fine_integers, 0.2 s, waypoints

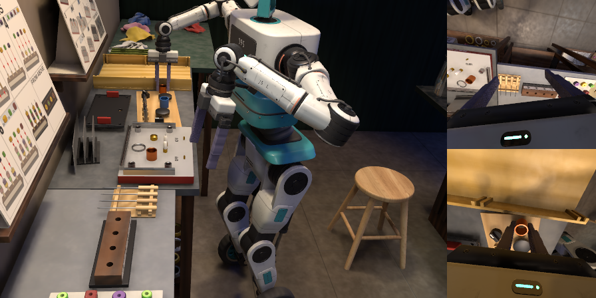R 286 -490 32, 6 17 -98, -96 29 -1, 34. L 397 350 212, 21 0 -98, 0 100 0, 128. Base. Camera 746 1279 806, -35 -79 -51, -93 37 7
28624,-49049,3158,-17896,23992,1511,3415,39704,35011,21204,15,29262,10,12800,0,0,0

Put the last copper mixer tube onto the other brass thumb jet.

28924,-47959,5558,-17895,23987,1514,45,39690,35026,21207,15,29260,8,12800,0,-2,1
